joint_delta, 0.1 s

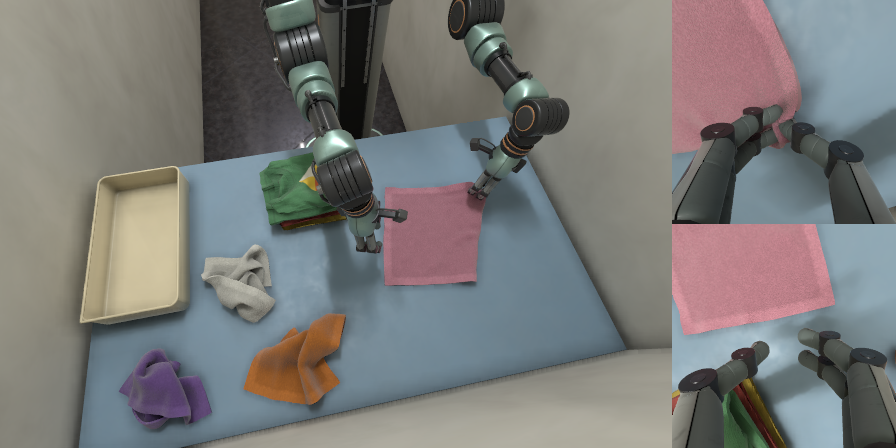R joints 26 -6 74 11 -95 29, 573 -123 118, 7 29 -95, 90 -42 -6, 26, tips 0 -22 146, 12 21 147, -12 21 147. L joints 9 -3 87 5 -92 -46, 489 182 53, 8 -14 -99, -68 71 -16, 0, tips 0 4 145, 12 -9 147, -12 -10 146. Torso joints 801. Base. Camera 804 -262 760, -39 9 -92, 22 97 0

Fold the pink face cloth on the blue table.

R511494480495496418519t500491500i500510500m500510500 L488507514519515498500t500472481i500527485m500522488 B500500500
